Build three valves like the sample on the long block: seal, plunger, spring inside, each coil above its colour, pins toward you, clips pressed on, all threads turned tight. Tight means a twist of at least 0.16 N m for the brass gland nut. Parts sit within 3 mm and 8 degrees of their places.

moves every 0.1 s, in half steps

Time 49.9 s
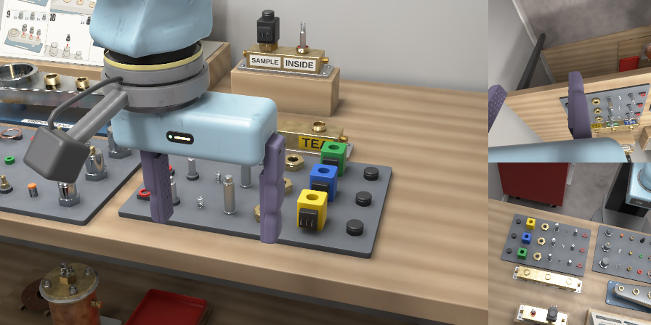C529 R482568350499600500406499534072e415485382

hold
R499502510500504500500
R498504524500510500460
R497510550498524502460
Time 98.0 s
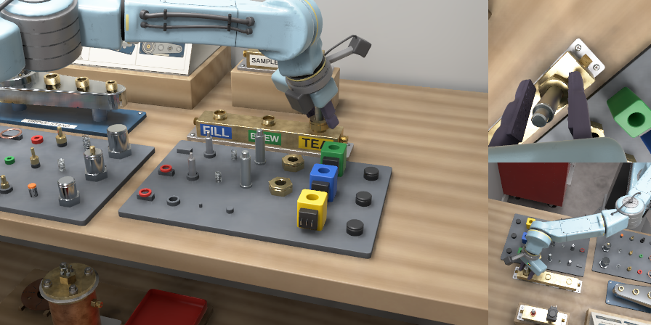C529 R529614481537588529561500421038e430562454

R463498468
R493498473
R527500493
R546502521
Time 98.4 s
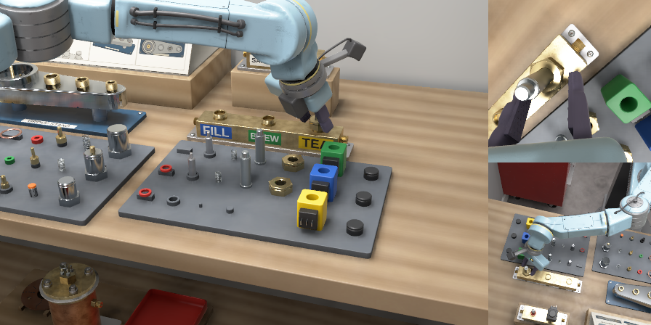C529 R528614479536588530562501422039e428559456

R537502532
R507502527
R475500510
R456500481
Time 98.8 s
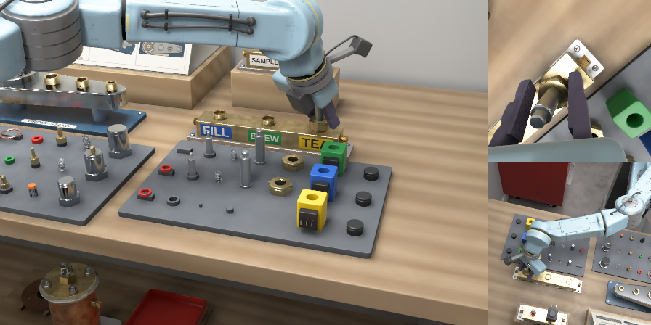C529 R529614481537588529561500421038e431562454

R461500472e459480532
R489500471
R523500490
R547500517
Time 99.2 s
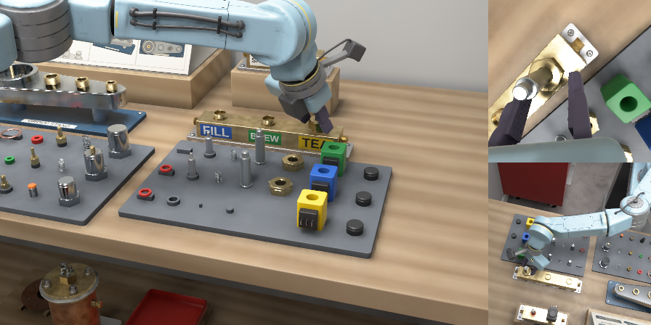C529 R527614478536588530562501422039e428560456

R539500532
R509502529
R479500512
R455500485
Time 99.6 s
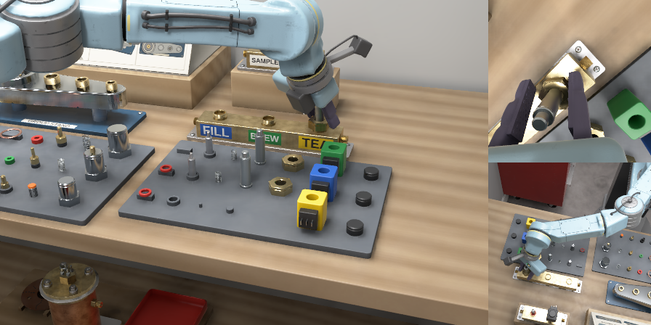C529 R530614483537588529562500421038e431562454

R458500474
R482500482
R503500492
Re506508497
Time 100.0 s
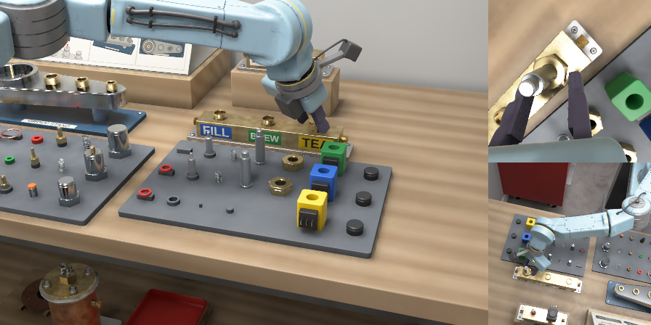C529 R526614478537588529562501421038e426559457

hold
hold
hold
R503500492
R507500489
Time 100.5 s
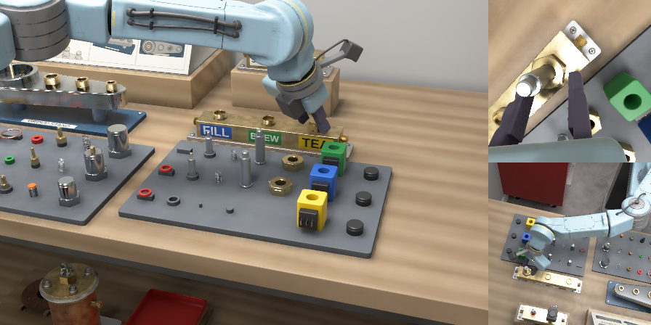C529 R526614478537588530562501421038e427560457

R525498507
R544498526
R529500531
R498500524
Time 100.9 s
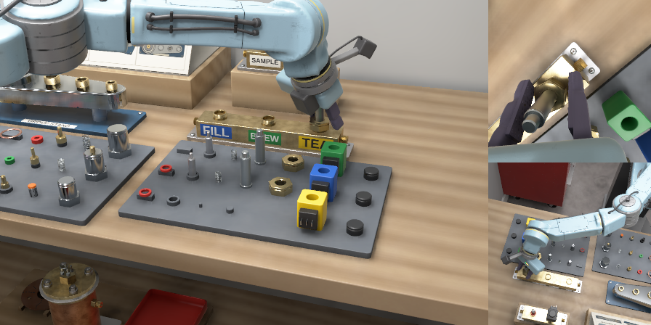C529 R531614481536588530562501422039e433563452

R468500503
R454500475
R467500471
R498500476
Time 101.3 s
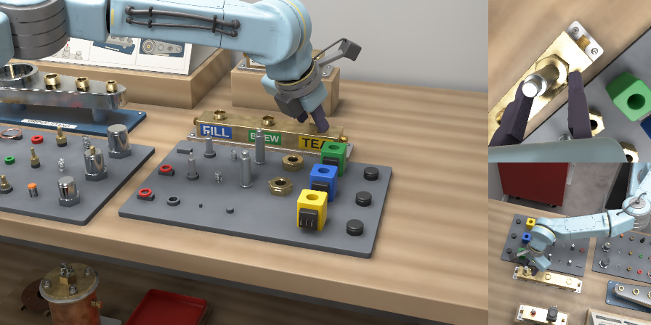C529 R525614479537588529562500421038e426559458

R532500497
R546500525
R531500533
R501502526e500520500
